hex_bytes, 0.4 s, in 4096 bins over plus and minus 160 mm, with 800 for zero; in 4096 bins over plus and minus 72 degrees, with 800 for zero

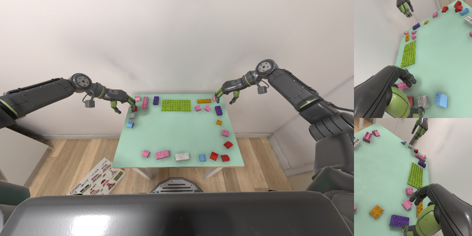R 261 476 444, 1 100 -1, -97 1 23, 52, tips 15 13 124, 24 81 125, 6 80 125, -10 40 66, -21 39 60. L -273 493 399, 1 100 -1, -91 0 -41, 54, tips 15 -12 124, 24 -81 126, 6 -81 125, -10 -40 66, -22 -39 59. Base. Head -1 55. Camera 1347, 0 82 57, 100 0 0

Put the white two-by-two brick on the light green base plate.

7037EEACA7FC7FD6437108008008008008008008008008008008008008008008006CB7989C680A7F698B6FC800800800800800800800800800800800800800800800800800800800800
